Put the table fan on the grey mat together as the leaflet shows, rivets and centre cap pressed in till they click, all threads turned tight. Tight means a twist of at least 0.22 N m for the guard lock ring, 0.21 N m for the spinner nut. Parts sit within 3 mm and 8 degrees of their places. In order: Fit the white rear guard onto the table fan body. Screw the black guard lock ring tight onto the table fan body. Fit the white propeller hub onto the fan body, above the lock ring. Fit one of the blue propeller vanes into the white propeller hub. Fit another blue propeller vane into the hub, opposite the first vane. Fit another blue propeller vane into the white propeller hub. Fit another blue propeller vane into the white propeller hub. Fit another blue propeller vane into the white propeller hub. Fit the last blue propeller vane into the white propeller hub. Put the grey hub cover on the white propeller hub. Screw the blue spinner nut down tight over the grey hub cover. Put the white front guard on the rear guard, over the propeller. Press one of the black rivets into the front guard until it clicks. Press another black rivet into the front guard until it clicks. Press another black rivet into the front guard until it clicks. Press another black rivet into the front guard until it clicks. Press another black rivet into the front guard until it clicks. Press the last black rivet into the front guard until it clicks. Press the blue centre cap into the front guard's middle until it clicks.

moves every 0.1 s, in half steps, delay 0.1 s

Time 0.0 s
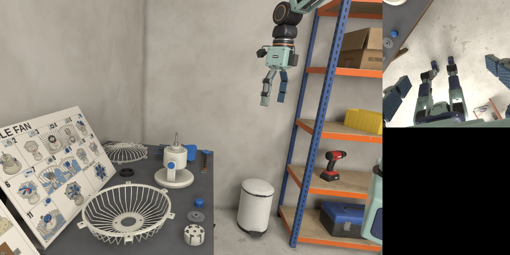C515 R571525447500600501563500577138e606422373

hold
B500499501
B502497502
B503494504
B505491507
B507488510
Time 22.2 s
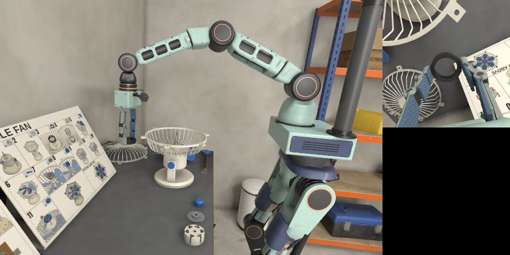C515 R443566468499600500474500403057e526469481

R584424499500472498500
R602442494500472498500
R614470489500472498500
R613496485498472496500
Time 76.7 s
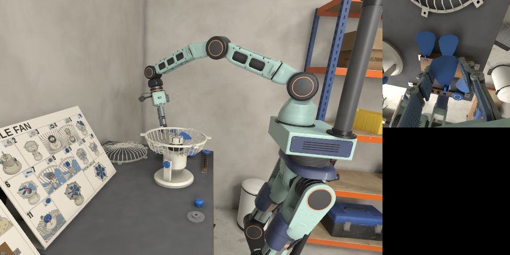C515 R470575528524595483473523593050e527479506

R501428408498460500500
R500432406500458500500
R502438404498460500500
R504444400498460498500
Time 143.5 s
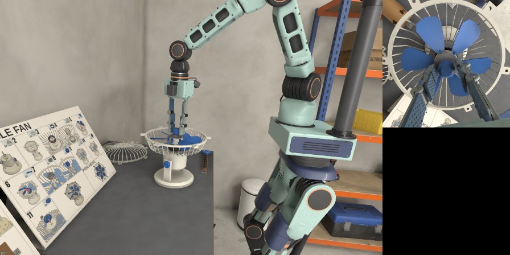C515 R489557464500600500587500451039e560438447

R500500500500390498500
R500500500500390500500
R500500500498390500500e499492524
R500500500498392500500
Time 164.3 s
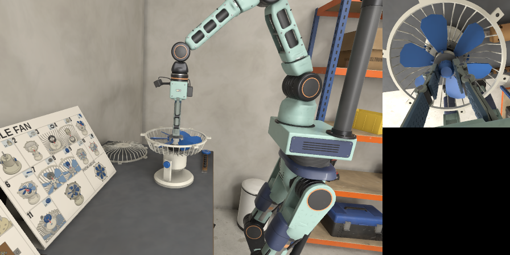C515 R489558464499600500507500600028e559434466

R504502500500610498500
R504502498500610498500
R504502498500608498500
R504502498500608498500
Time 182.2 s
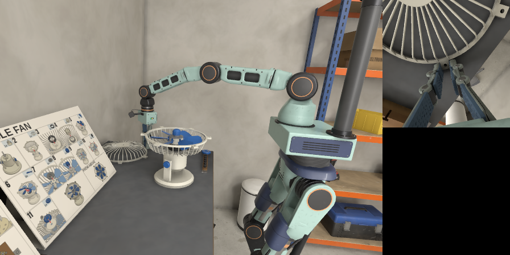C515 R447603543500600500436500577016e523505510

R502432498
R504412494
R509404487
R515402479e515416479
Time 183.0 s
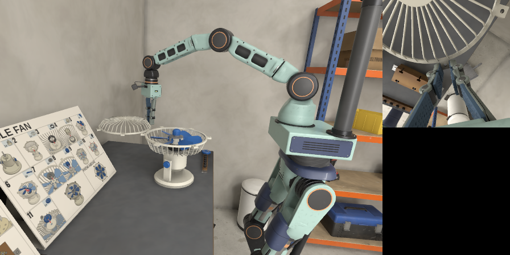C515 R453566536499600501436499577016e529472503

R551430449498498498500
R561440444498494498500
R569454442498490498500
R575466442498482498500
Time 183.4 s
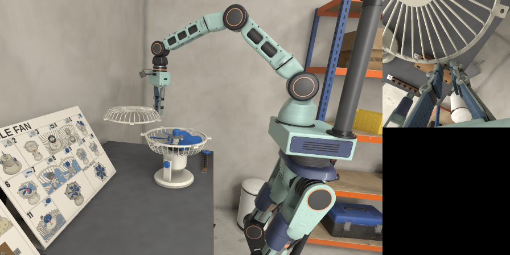C515 R465552524499600500434499575016e540452496

R579476439500476498500
R581486439500474498500
R581492439498474498500
R580500437498472498500
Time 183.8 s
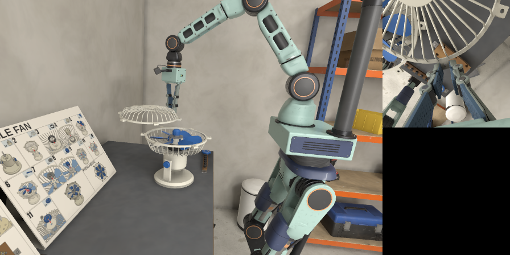C515 R482547511500600501421499562016e555437489

R578506435498474498500
R575514440498480498500
R563518450498488500500
R546516465
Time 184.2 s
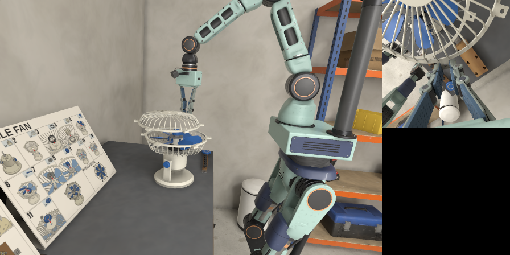C515 R499550497500600500412500547016e568429484

R529510478500498498500
R513506489
hold
R500500500
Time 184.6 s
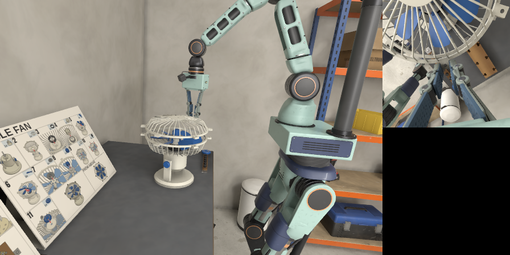C515 R504552493500600501411500546016e572427482

hold
hold
R500504502
R500510504
R500522504
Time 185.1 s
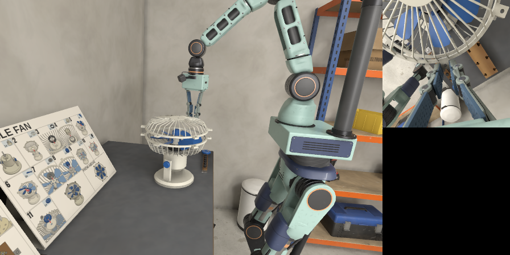C515 R504552493500600500411500546016e572427482

R500528502
R500526500
R500520500498500502500
R500510500
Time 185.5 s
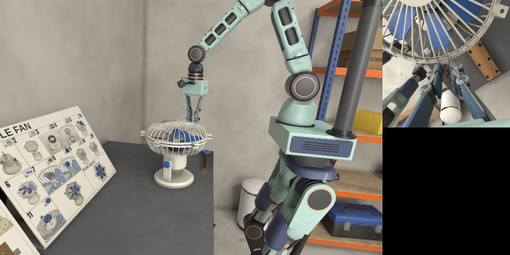C515 R504558494500600500411500546016e568429483

R500506500
hold
hold
R500502498500500500510
hold
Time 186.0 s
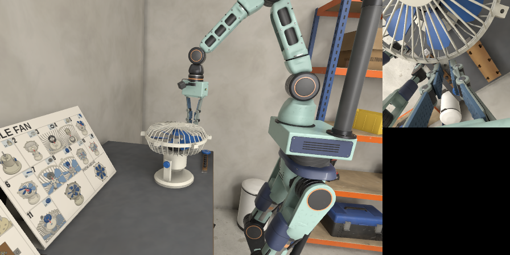C515 R504559494499600500411500546016e568429483

hold
hold
R500494500
R500482500
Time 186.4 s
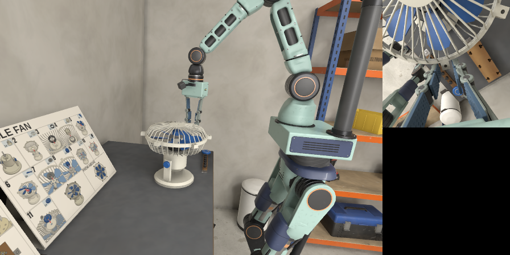C515 R504559494499600500411500546026e568429483

R504476506
R513480513
R528500530
R545524551496502500500
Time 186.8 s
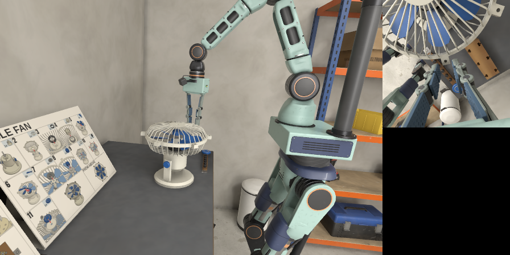C515 R506555495499600500411499546026e571428483

R552548567494502502497
R552568573492502504500
R548580571492504504500
R548586571494504502500
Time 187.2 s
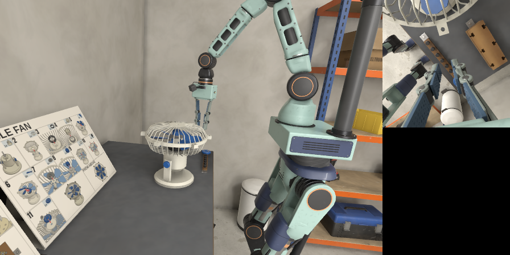C515 R516565508498600496412500547023e571429490

R544586562494502502500
R533582546496502504500
R522570531
R511550511
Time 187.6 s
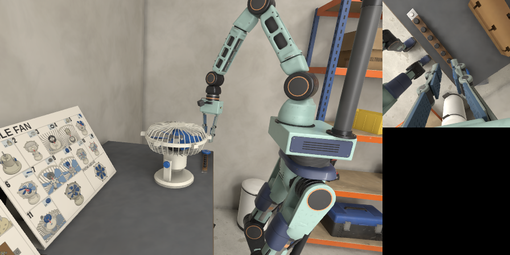C515 R525584522495599491413500549023e564437507

R502528502500500500500
hold
hold
hold
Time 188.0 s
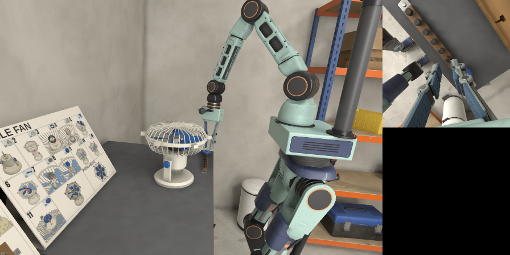C515 R527591524495599490413500549023e561442513

hold
R496512504
R492524508
R492534504
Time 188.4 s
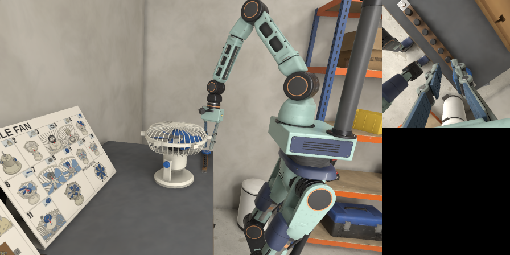C515 R526592524495599491413500549023e560442513

R496538498
R500530496
R500520498
R500510500
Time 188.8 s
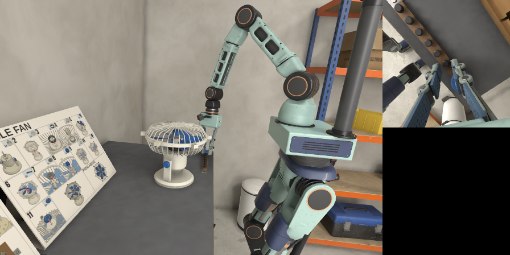C515 R525600524495599490413500549023e556448517

hold
hold
R500500500500500500477
hold
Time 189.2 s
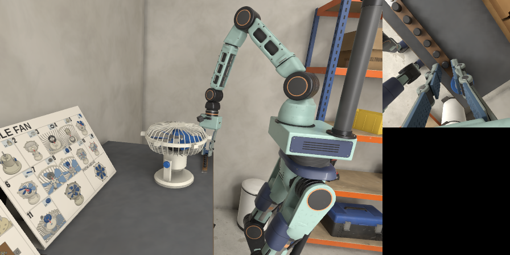C515 R525601524495599491413500549023e555449518

hold
hold
hold
hold
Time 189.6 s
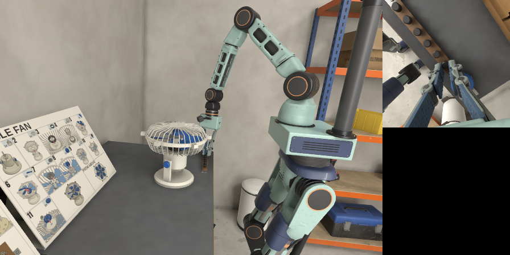C515 R525601524495599491413500549013e555449518

R500486500
R498470498
R496452492e518464463
R491434484
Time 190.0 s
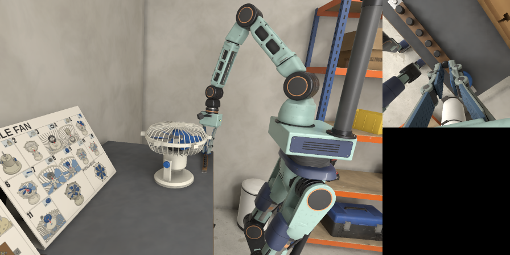C515 R525596524495599491413500549013e557446516

R480416471500498500500
R470402460
R465398452500498498500
R463398448500496498500
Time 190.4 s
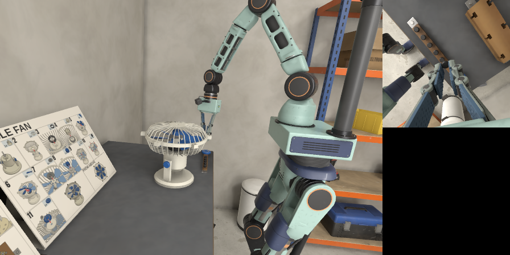C515 R520577517494599491412499548013e565435503

R461400442
R458408438498498500500
R456426436498496500500
R456448436
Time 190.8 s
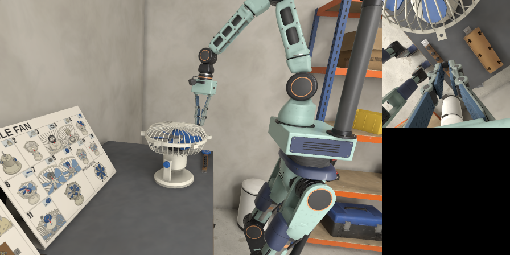C515 R511556504494599491411499546013e575427489

R465472450
R476492467
R487500487
R496502496500500500500
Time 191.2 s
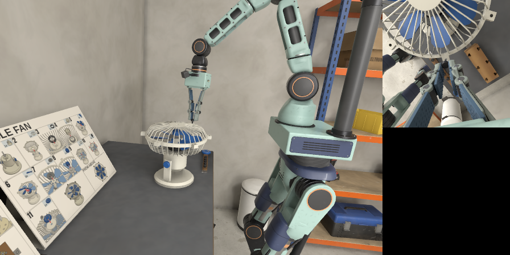C515 R505550494495599491411500545013e575426485

R500500500
hold
hold
R500504500
R500510500
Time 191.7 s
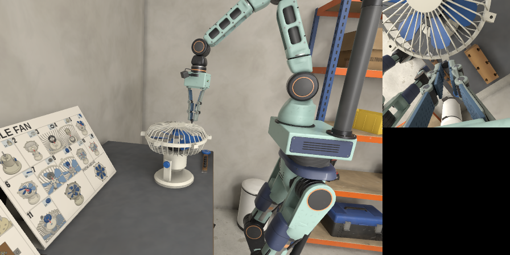C515 R505550494495599491411500545013e575426485

R500514500
R500516500
R500518500
R500518500
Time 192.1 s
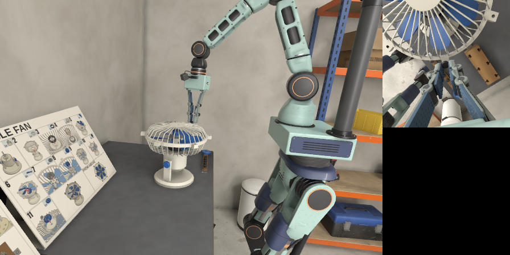C515 R504553494495599491411500545013e573427486

R500514500
R500508500
R500504500
hold
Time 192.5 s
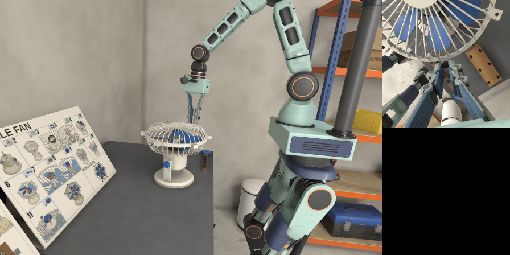C515 R505556494495599491411500545013e571428486

R500500500500500498500
hold
hold
R500504500
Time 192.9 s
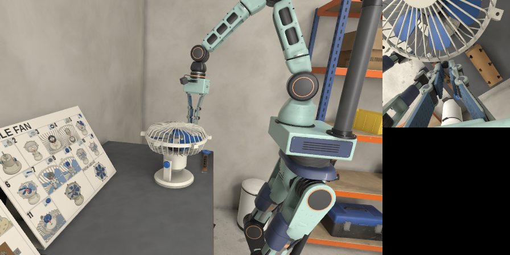C515 R504556494496599491411500546013e571428487

R500506500
R500510500
R500516500
R500520500
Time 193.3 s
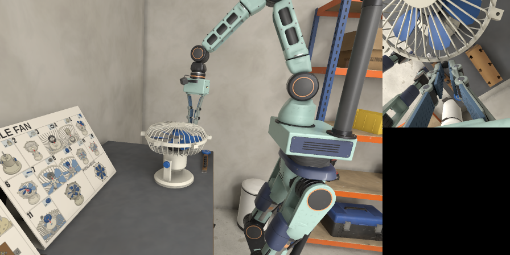C515 R504557494495599491411500545013e571428487

R500522500
hold
R500518500
R500512500
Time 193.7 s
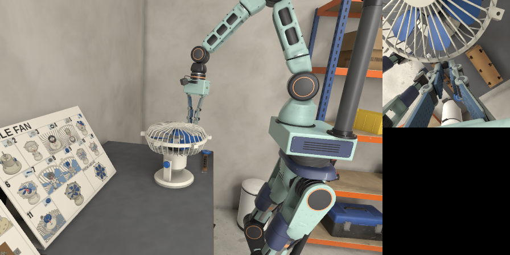C515 R504557494495599490411500545013e570428487

R500506500
R500500500
R500496500500500500500
R500494500
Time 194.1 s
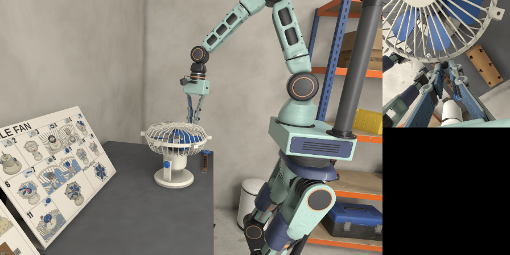C515 R504557494496599491411500546013e570428487

hold
hold
R500494500500500500510
R500494500500500500509
hold
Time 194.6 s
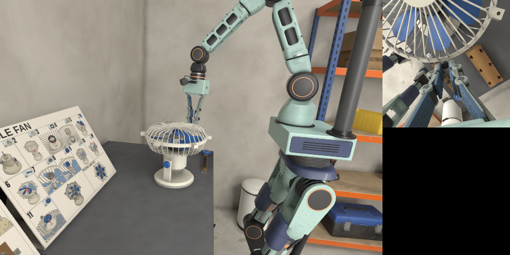C515 R504557494496599491411500546015e571428487

hold
R502496500
R502486500
R504484508500498500500
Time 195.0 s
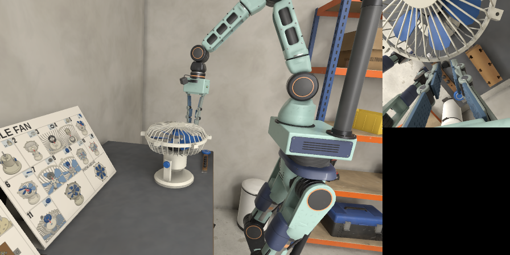C515 R504556494496599491411500546022e571428487

R507492520500494500500
R516510535498482500500
R527532549498464500500
R537556558500444500500
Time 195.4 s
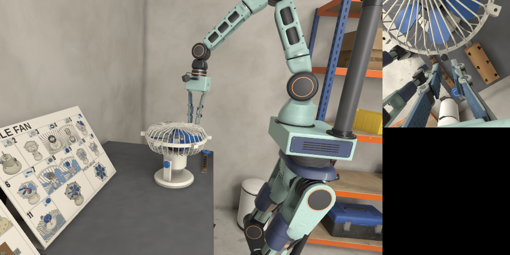C515 R506555498496599490408500540022e573428488

R544576560500430502500
R545588555500424502500
R545594551500420500500
R537588544500430500500
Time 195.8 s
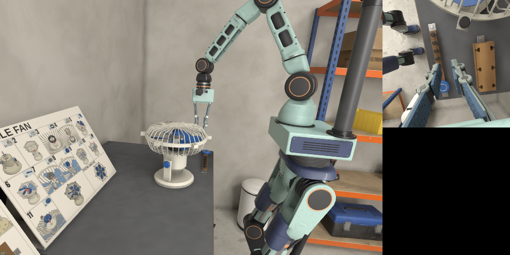C515 R516571511501599489400500491022e567433500

R526574531500452502500
R519558517502470502500
R510542507
R502524500
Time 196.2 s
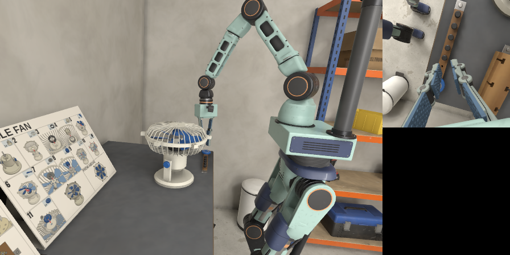C515 R522588518505599490412500453022e560442512

R500510498
hold
R502500500500500500500
hold
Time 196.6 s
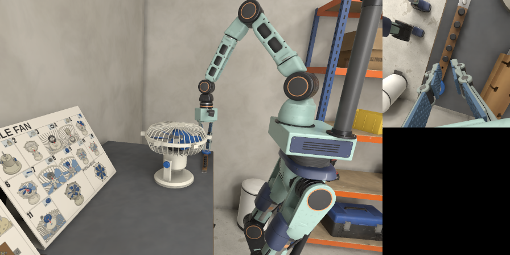C515 R522591518505599491412500452022e558444512

hold
R500512500
R500524498
R500534496
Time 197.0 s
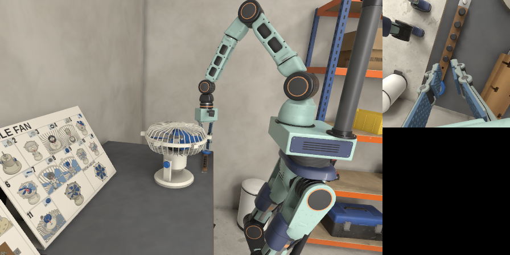C515 R523592518505599491412500452022e557444513

R502536496
R502530498
R500520498
R500510500
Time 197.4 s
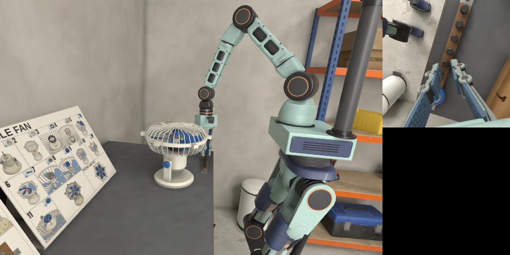C515 R523599517505599491412500452022e553449515

hold
hold
R500498500500500500478
hold
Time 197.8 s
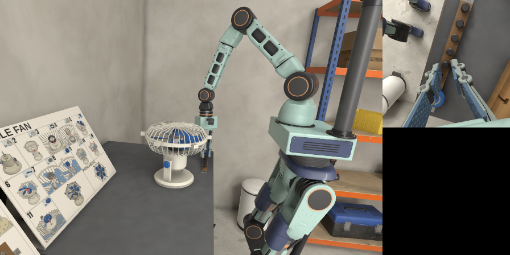C515 R523601518505599491412500452022e552450515

R500500498
hold
hold
hold
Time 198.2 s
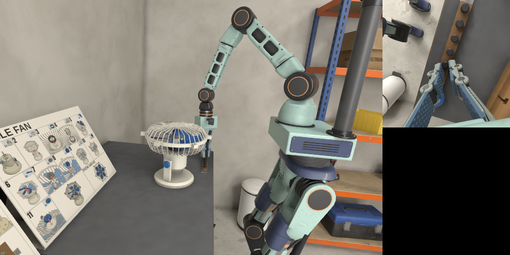C515 R523600517505599491412500452013e552450515

R500488500e503490490
R498472500
R490452497
R476436493
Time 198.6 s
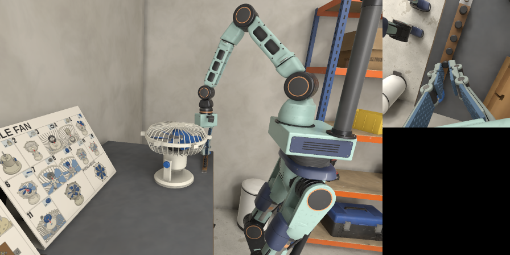C515 R522596517505599491412500452013e553448513

R449424485500498500500
R426420474500496500500
R414422465500496498500
R412426461500496500500
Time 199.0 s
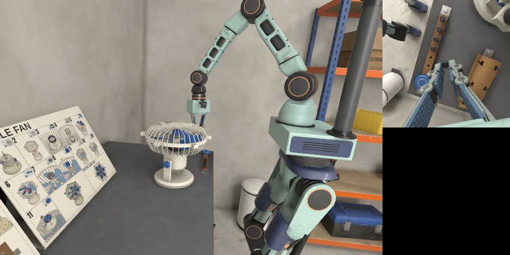C515 R510579513505600491413500450013e558441506

R410424463500496500500
R412420467498496500500
R412422467498496500500
R412428465500496500500
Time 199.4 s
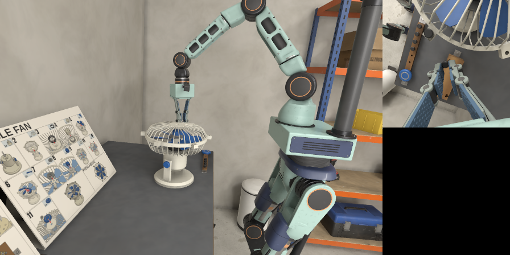C515 R491562505506599491415500448013e556439500

R417446455500496500500
R427466448
R445482457
R468494472
